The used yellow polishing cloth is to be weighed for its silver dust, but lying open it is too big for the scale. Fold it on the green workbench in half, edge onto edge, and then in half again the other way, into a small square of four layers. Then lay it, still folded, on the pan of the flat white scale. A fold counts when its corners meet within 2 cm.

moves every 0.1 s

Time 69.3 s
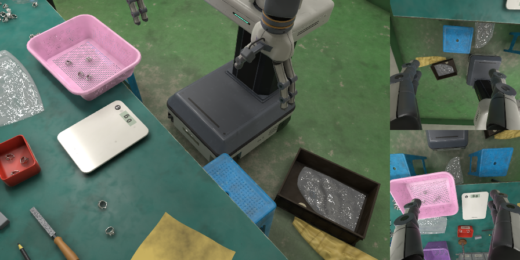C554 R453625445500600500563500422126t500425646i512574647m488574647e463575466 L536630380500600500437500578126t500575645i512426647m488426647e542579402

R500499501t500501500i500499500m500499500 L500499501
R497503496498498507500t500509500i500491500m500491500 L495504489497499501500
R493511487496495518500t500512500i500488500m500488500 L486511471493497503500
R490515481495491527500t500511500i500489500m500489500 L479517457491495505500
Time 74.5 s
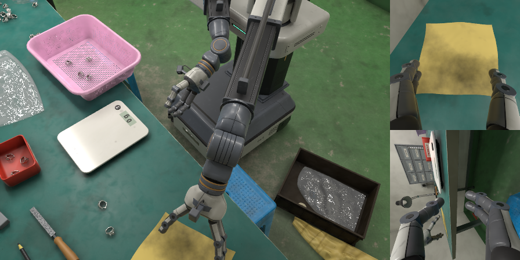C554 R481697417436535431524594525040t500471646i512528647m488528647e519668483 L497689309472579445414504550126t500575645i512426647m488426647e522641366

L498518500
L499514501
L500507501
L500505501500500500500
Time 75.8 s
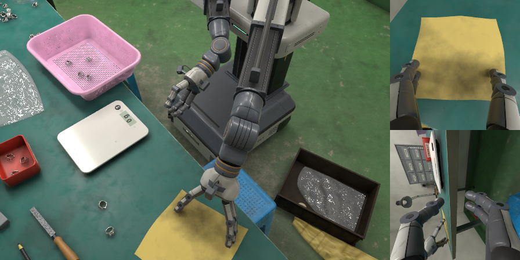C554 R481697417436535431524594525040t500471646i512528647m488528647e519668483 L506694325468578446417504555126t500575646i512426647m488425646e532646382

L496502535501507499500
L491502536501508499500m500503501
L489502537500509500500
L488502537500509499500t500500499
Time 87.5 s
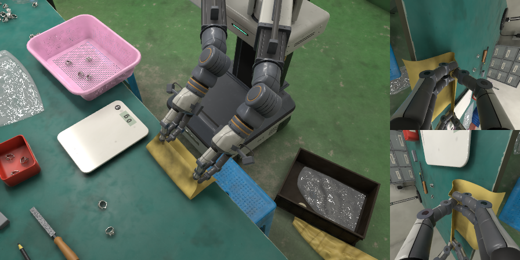C554 R479686382445563445545577545000t500497645i512503646m488503646e513647441 L503685353438563453450422462000t500503645i512497648m488497647e546646406

R516506516 L517507516499500502500
R514506514501500498500 L515507514499500502500
R513507512 L513507512
R511507510501500499500 L511507510
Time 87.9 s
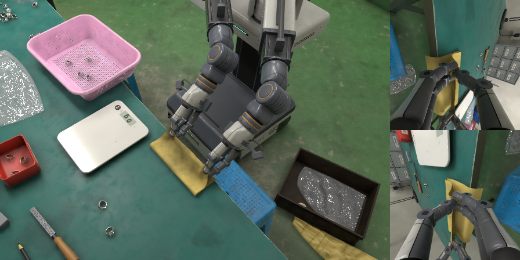C554 R486689388447565446546576546000t500497645i512503646m488503646e518648446 L509689358436561452452420463000t500503645i512497648m488497647e552650412

R506504507
L502501503
hold
hold
L500498501
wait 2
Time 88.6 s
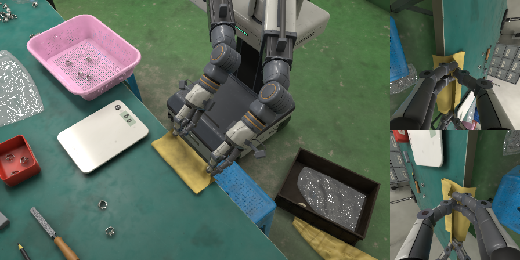C554 R487690389447566447547575546000t500497645i512503646m488503646e519649447 L511690360436561453452421463000t500503645i512497648m488497647e554651413

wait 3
R499497500 L499497500
R498497500500500499500t500520487i500485491m500485491 L499496500t500485492i500510494m500511494
R498498500502500498500t500502496i500501497m500501497 L499498500t500524505i500474504m500474504
R499501501503500497500t500485500i500514500m500514500 L500500501501500499500t500556503i500448503m500448503
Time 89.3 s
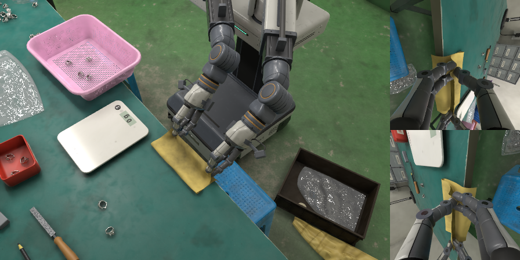C554 R487690389448568448548574548000t500496644i512505645m488504645e518648446 L511690359436561453452421463008t500512648i512487650m488487650e553650413

R501502501504500496500t500481501i500517501m500517501 L501502502502500498500t500560502i500439499m500440500
R502502502504500495500t500481502i500517501m500517501 L502502503502501497500t500545496i500458496m500458497
R502502502504500495500t500492501i500508501m500508501 L502502503501500497500t500524495i500477495m500477495
R502503502504500495500i500502500m500502500 L502501502501500497500t500511497i500491497m500491496
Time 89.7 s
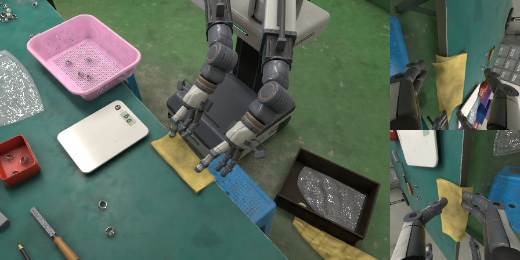C554 R487692389452574452552568552026t500478645i512521647m488521646e517647444 L511691360439564454449423461117t500568646i512434648m488435648e553650413

R503504504504500496500t500501500 L502501503502500497500
R505505506504500496500t500501500m500499500 L504501504502500498500m500498499
R509505508503500497500 L506501506t500499500
R511505509 L509501508
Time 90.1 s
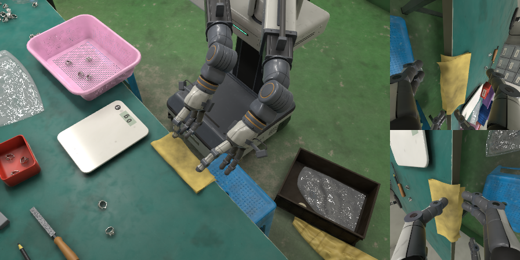C554 R490694391456578456555563555025t500478645i512520646m488520646e516646444 L513693362440567456447425460121t500570646i512432647m488432647e553649413

R513504511 L510500509t500499500
R509499512 L510495509
R493483511498503500500 L507476506
R474467511497507500500 L502457503500502499500
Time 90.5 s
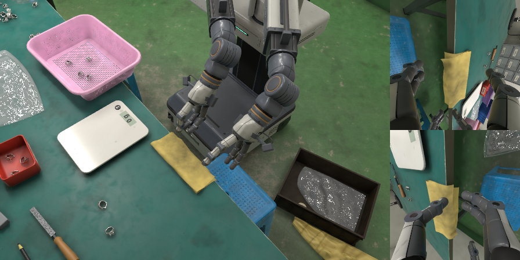C554 R490692396455577456557563553025t500479645i512520646m488520646e519646448 L517687364440567456447425460120t500569646i512432647m488432647e556647416

R463458512496509500500 L496455502499505495500
R461457514496508500500 L490468503497510492500
R462457516496508500500 L484486503495516487500
R462457518497509500500 L481499504494521484500
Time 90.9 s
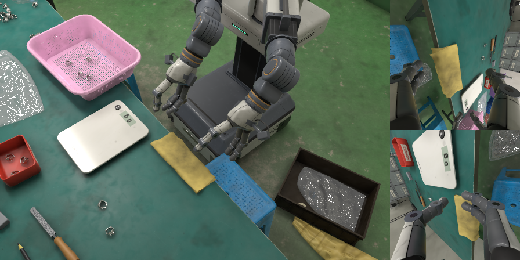C554 R475675401450575457563565542025t500479645i512520646m488520646e508633452 L512677365443573462431433473120t500569646i512432647m488432647e553635414

R463458519497509500500 L479505504494524482500
R464459521496509501500 L480506505494525482500
R465459524496509501500 L481505505494526482500
R465459526496509501500 L482504505495526482500
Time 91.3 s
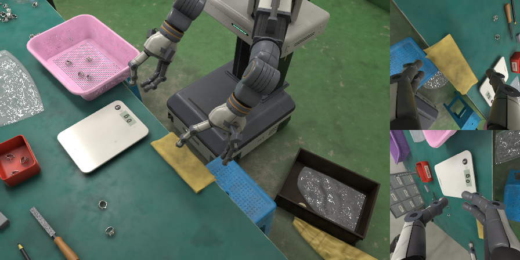C554 R460658409445573460567567531025t500479645i512520646m488520646e499621457 L505680367452584475413452506120t500569646i512432647m488432647e542632407

R466460527496509501500 L482503505495526482500
R467461529496509501500 L483502505495525483500
R469461531496509500500 L483500505495526483500
R469461533496509500500 L484498505496526483500
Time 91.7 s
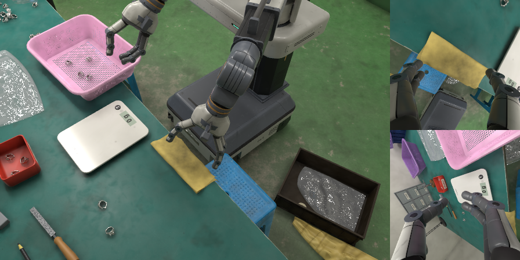C554 R447643421440571463570569519025t500479645i512520646m488520646e490609466 L498682369466593484412475541120t500569646i512432647m488432647e530628402

R470462534496509501500 L484496505497526483500
R473465533496509501500 L485496505497526483500
R483477522 L484494505498527483500
L485493505499525484500
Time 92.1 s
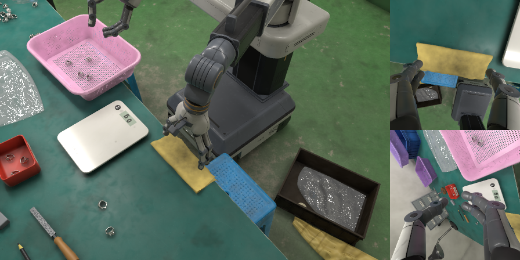C554 R437632432437569466571570509025t500479645i512520646m488520646e483600474 L492681371484598490430496571120t500569646i512432647m488432647e515625399

R500498501 L490495503499516490500
hold
hold
L501498501500500500500
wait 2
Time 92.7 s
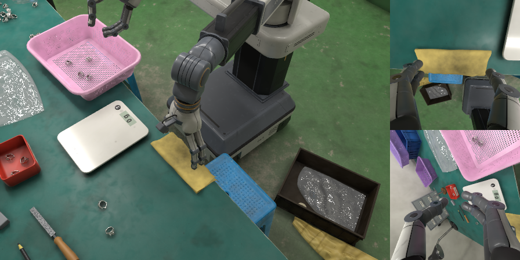C554 R437632431436569466571570509025t500479645i512520646m488520646e484600474 L491680371489599491437501578120t500569646i512432647m488432647e509623398

hold
hold
L501499501
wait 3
L500513502500499500500
L500527502500498500500
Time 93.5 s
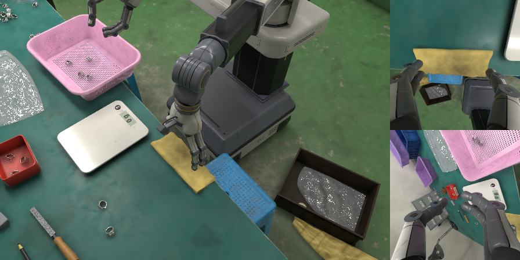C554 R438632431436569466571570509025t500479645i512520646m488520646e484600474 L491684371490599491436500577120t500569646i512432647m488432647e509624398

R501499501 L500532503500497500500
L501526502
L500520502
L500514501
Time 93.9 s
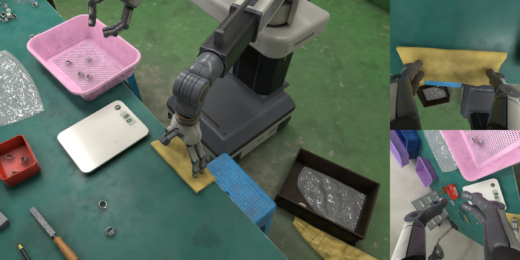C554 R438632431436569466571570509025t500479645i512520646m488520646e484600474 L491694372490599491435500576120t500569646i512432647m488432647e509634399

L500508501
L500503500500498500500
L499503495500490500500
L497503490500482500500m500501500
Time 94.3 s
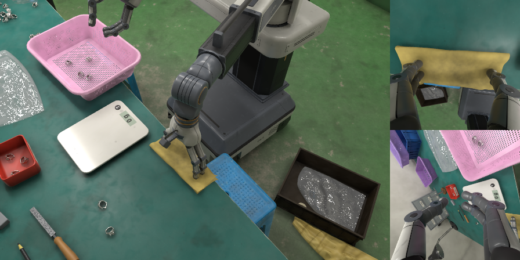C554 R438632432436569466571570509025t500479645i512520646m488520646e484600474 L490695371491599489429501570121t500570645i512432647m488432646e509635399

L497503486500476500500
L497502485500475500500
L497502485500475501500
L496502485500475501500t500497501
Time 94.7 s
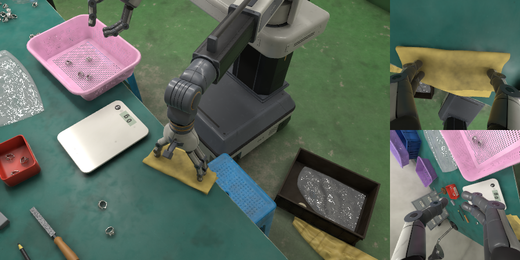C554 R438632432436569466571570509025t500479645i512520646m488520646e484600474 L489695365495599487410501543121t500570645i512432647m488432646e505635395

L497502485500475501500
L497502486500475501500
L497502486500475500500t500497501m500500501
L496502486500474500500
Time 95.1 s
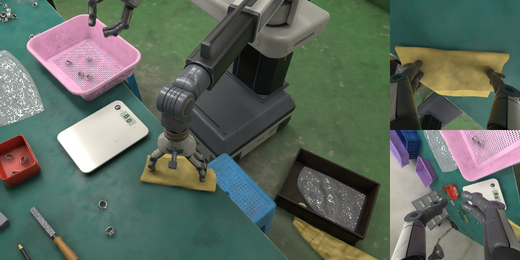C554 R438632432436569466571570509025t500479645i512520646m488520646e484600474 L488695359499599486401501510121t500569645i512432647m488430646e501635390

L497502486500474500500
L498502487500475500500m500503501
L500502488499475500500
L501503489499474500500t500499500m500504502
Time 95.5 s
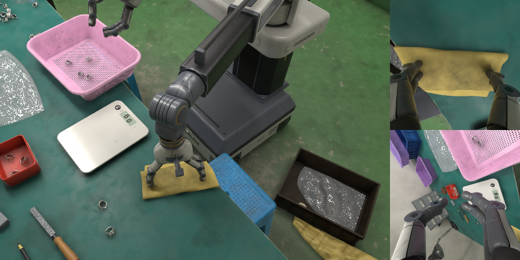C554 R438632431436569466571570509025t500479645i512520646m488520646e484600474 L487695354504599486403500476120t500568646i512432647m488429646e498635384

L503503491500474500500m500505502
L504502493500475500500m500506502
L505502494500475500500
L505502495500476500500t500500501m500506502
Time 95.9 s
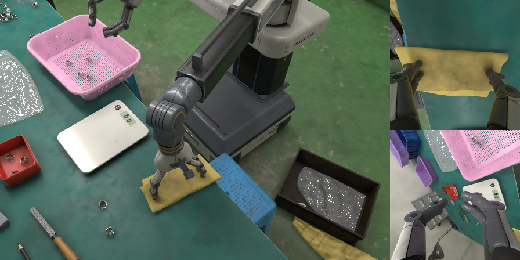C554 R438632431436569466571570509025t500479645i512520646m488520646e484600474 L489695351508599489416501445120t500568645i512432647m488430646e497635380

L504502497500483500500m500506502
L502499499m500506502
L500488500t500499500m500506501
L500476500
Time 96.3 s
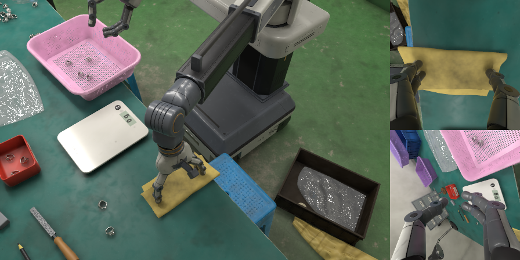C554 R438632431436569466571570509025t500479645i512520646m488520646e484600474 L490692350509599490422501437118t500568646i512432647m488435648e496634378

L500477501m500501500
Lt500501500m500497499
Lm500496499
hold
hold
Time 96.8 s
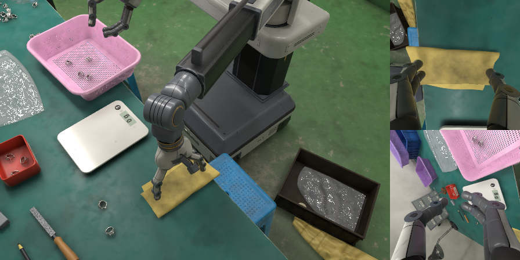C554 R438632431436569466571570509025t500479645i512520646m488520646e484600474 L490688350509599490423501437120t500569646i512432647m488433647e496629378

L517495515494501510500t500491500i500508500m500508500
L533491530489502519500t500487500i500512500m500512500
L544488541486502524500i500511500m500511500
L541491539487502524500t500493500i500511500m500511500
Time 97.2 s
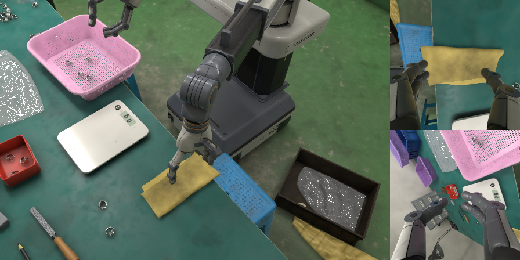C554 R438632431436569466571570509025t500479645i512520646m488520646e484600474 L499686359489597478424477440098t500558646i512442647m488443647e517629395

L536498534487502524500t500496500i500511500m500511500
L530507528487502524500t500496500i500511500m500511500
L520519520487502523500t500494499i500511500m500511500
L510528512487502522500t500492499i500512500m500512500
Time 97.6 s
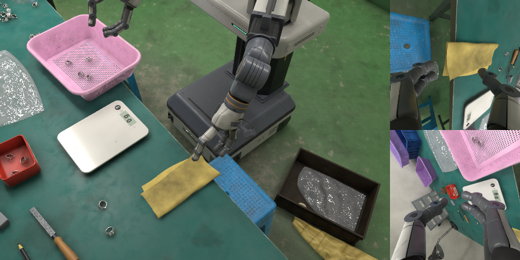C554 R438632431436569466571570509025t500479645i512520646m488520646e484600474 L510688371458582461435443449080t500552646i512455647m488456647e543639418

L501530504490501518500t500491500i500510500m500505500
L496526498492501514500t500491500i500505500m500505500
L491517493t500491500i500503500m500503500
L487508490498500503500t500496500m500502500
